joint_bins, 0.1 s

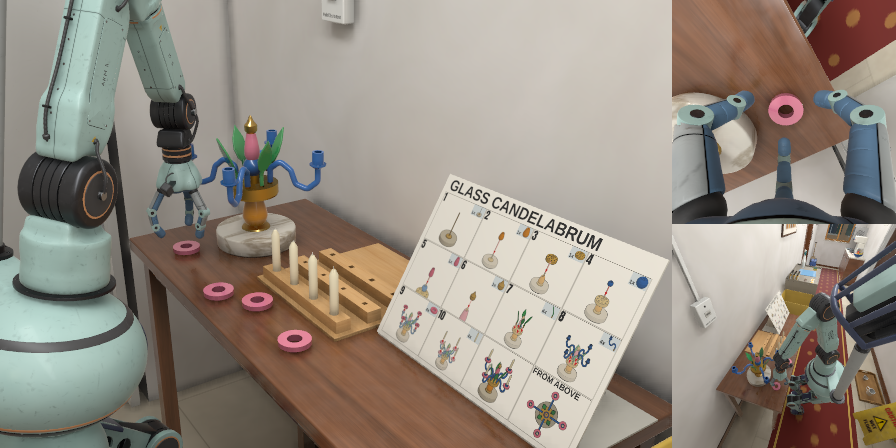R joints -26 6 138 -10 27 -67, 254 132 66, -1 0 -100, -20 98 0, 76, tips 0 -46 147, 40 23 147, -40 23 147. Torso joints 175. Base. Camera -538 -1146 669, 65 66 -38, 71 -70 -1

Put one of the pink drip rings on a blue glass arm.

127 132 125 127 127 130 136 128 128 128 128 128 128 128 128 128 128 128 128 128
